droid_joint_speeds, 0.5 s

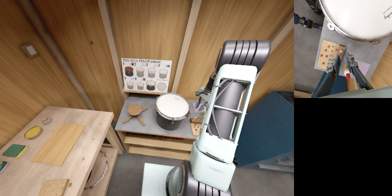R joints 14 41 -13 92 12 48 26, 529 -211 203, 0 0 -100, 85 53 1, 22. Torso joints 430. Base. Camera 1 144 808, 70 7 -71, 11 -99 0

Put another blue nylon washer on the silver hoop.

[0.23, 0.36, -0.10, 0.10, 0.32, -0.40, 0.35, 0.84, 0.000, 0.000, 0.000, 0.000]
